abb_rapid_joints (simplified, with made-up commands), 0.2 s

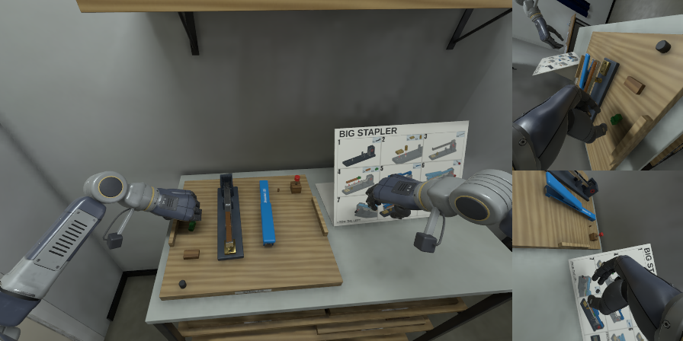R joints 73 93 -95 107 78 -42 -18, 519 -279 153, 32 -27 -91, 64 77 0, 29, tips 15 25 124, 24 69 126, 6 68 125, -10 41 66, -21 39 60. L joints 70 54 -75 95 86 -72 -86, 498 234 80, 46 -2 -89, 2 100 -1, 13, tips 15 -27 124, 15 -67 125, 7 -43 73, -10 -40 66, -22 -39 59. Torso joints 561. Base. Camera 117 9 611, 75 7 -66, 10 -100 0
T_ROB_R: MoveAbsJ [72.6,92.7,-95.1,106.7,77.6,-42.1,-18.0], v10, fine, tool0;
T_ROB_R: g_MoveTo 28.6;
T_ROB_R: Set_thumb [15.1,24.8,124.2];
T_ROB_R: Set_index [23.8,68.6,125.7];
T_ROB_R: Set_middle [6.0,68.3,124.9];
T_ROB_R: Set_ring [-9.7,40.5,65.7];
T_ROB_R: Set_little [-21.0,39.1,59.7];
T_ROB_L: MoveAbsJ [70.2,54.1,-75.3,95.1,86.0,-71.9,-86.3], v10, fine, tool0;
T_ROB_L: g_MoveTo 12.6;
T_ROB_L: Set_thumb [15.0,-27.2,124.2];
T_ROB_L: Set_index [15.3,-66.5,125.4];
T_ROB_L: Set_middle [6.7,-43.0,73.5];
T_ROB_L: Set_ring [-10.1,-40.2,65.7];
T_ROB_L: Set_little [-21.7,-39.4,59.3];
Set_torso [561.5];
Set_base [0.0,0.0,0.0];

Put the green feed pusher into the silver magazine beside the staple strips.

T_ROB_R: Set_thumb [14.8,24.3,124.2];
T_ROB_R: Set_index [23.8,68.7,125.7];
T_ROB_R: Set_middle [6.0,68.2,124.8];
T_ROB_R: Set_ring [-9.8,40.4,65.6];
T_ROB_R: Set_little [-21.6,39.2,59.1];
T_ROB_L: MoveAbsJ [70.5,53.6,-75.7,93.8,86.1,-72.3,-88.6], v60, fine, tool0;
T_ROB_L: g_MoveTo 12.7;
T_ROB_L: Set_thumb [15.2,-27.3,124.2];
T_ROB_L: Set_index [15.2,-66.3,125.3];
T_ROB_L: Set_middle [6.6,-43.2,73.7];
T_ROB_L: Set_ring [-10.1,-40.4,65.0];
T_ROB_L: Set_little [-21.4,-39.4,58.6];
